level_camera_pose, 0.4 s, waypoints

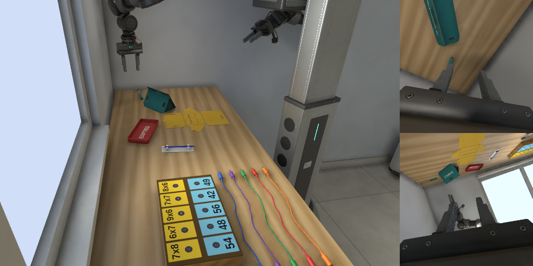R 247 254 1431, -75 45 -48, 46 -17 -87, 40. L -317 386 1327, 1 100 0, -89 0 -46, 50. Base. Camera 1323, 1 48 88, 100 -3 0
R562564608425545452546483413040 L421596582501600500411500454050 B500500500

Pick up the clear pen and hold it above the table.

R562564607425545452547485413040 L421596581500600501411500454050 B547497424
